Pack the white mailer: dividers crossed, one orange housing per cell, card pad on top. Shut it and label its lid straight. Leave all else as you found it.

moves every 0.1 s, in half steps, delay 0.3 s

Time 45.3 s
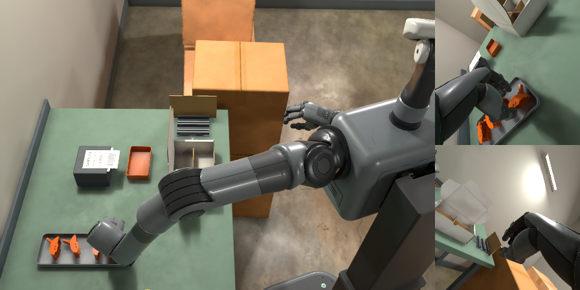C550 R568783507441573535427434517015t517531624i525562624m506562624r487540567e696771456 L431819414477597491494489401038t516480624i526426624m506426625r487460566e490701377

Lt500495500i500504500m500506500
Lt500496500i500504500m500506500
Lt500495500i500504500m500506500
L500500500t500500499i500504500m500500499
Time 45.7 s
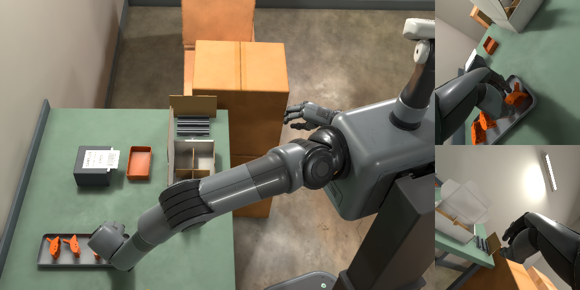C550 R568783507441573535427434517015t517531624i525562624m506562624r487540567e696771456 L431824414477597491494489401025t517473624i526430624m506433625r487460566e490706376

Lt500497499i500501500m500502499
Lt501493498i500501499m500504498r500500499
Lt501488497i500502499m500506498r500500497
Lt501487497i500504499m500507498
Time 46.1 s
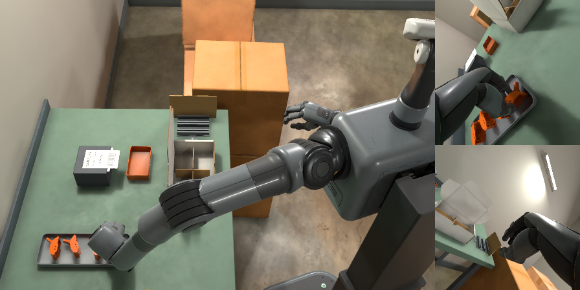C550 R568783507441573535427434517015t517531624i525562624m506562624r487540567e696771456 L431824414476597491494489401021t516472624i525434625m506435625r487460566e490706376

L500496500t501489497r500500497
L500476500i500505499r500500497
L500456500r500500497
L500448500r500500497
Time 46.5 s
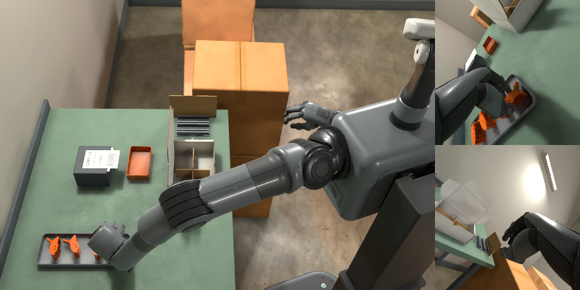C550 R568783507441573535427434517015t517531624i525562624m506562624r487540567e696771456 L431823414477597491494489401018t517470623i525433624m506436625r487460564e490705376

L502452500
L502472502r500499497
L500490502
hold
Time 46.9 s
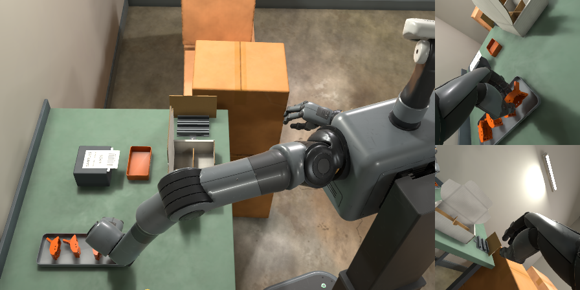C550 R568783507441573535427434517015t517531624i525562624m506562624r487540567e696771456 L431815414476597491494489401018t517470623i525433624m506436625r487460560e489693382

Lr500499499
L502500504502498500500
L505504527506498501500
L508508555508496501500m500507497r500499499e499518488
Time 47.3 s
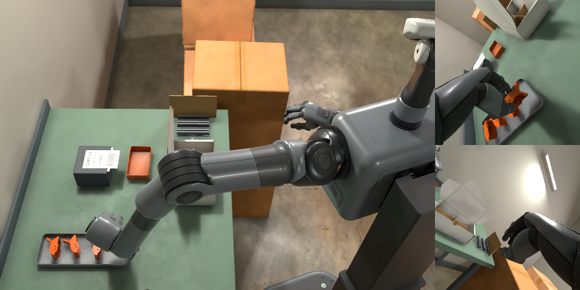C550 R568783507441573535427434517015t517531624i525562624m506562624r487540567e696771456 L431812414477597491494489401018t517470623i525433624m506436625r487459558e489692384

L511512580512494503500e500524486
L515518592513492506500
L523520577515490510500
L530520556515490510500e523558438
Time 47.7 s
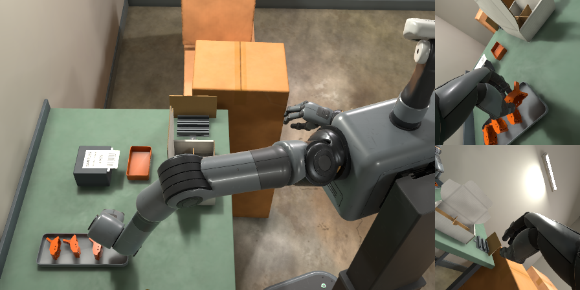C550 R568783507441573535427434517015t517531624i525562624m506562624r487540567e696771456 L432813422476597495496494400018t517470623i525434624m506436625r486458557e489695381

L534518540513490510500
L541514529509492509500
L542504503505490511500
L544500487503488512500
